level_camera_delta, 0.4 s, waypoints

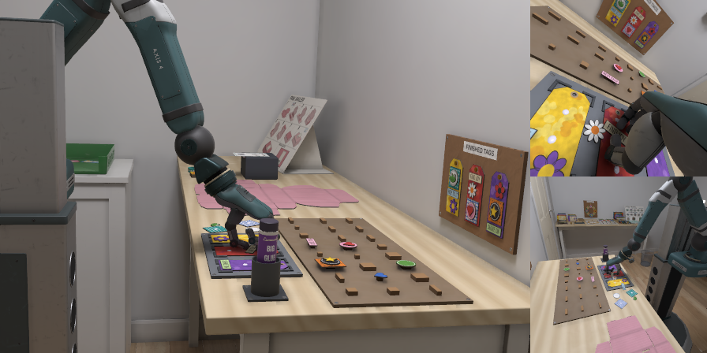R -11 345 1119, 1 100 4, 97 0 -23, 4, tips 17 32 107, 18 59 108, 6 44 74. Base. Camera 343, 1 17 99, 100 -4 0

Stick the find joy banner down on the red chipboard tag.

R499501500500500500497t501501499i501497499m500500497 B500500500
